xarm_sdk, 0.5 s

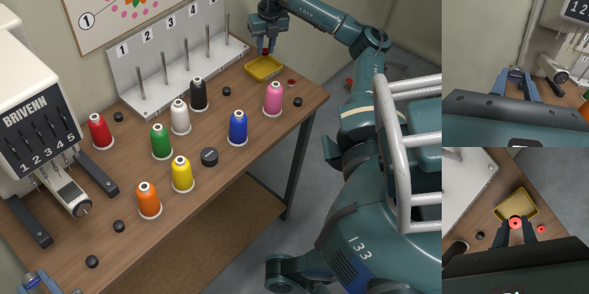R 233 -653 88, 1 0 -100, -96 -28 -1, 25. L 698 93 143, 72 -70 0, -70 -72 1, 31. Base. Camera 345 351 901, 2 -61 -79, -100 -2 0
right.set_servo_cartesian([232.9, -653.3, 87.7, -179.5, -0.4, -73.5])
right.set_gripper_position(191)
left.set_servo_cartesian([698.4, 93.0, 142.9, 76.5, -89.6, 59.4])
left.set_gripper_position(236)
base.move(0.0, 0.0, 0.0)

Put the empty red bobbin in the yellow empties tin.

right.set_servo_cartesian([232.7, -654.0, 22.7, -179.5, -0.5, -73.6])
right.set_gripper_position(169)
left.set_servo_cartesian([698.2, 92.9, 143.1, 77.2, -89.6, 58.5])
left.set_gripper_position(136)
base.move(-0.1, 0.1, 0.0)
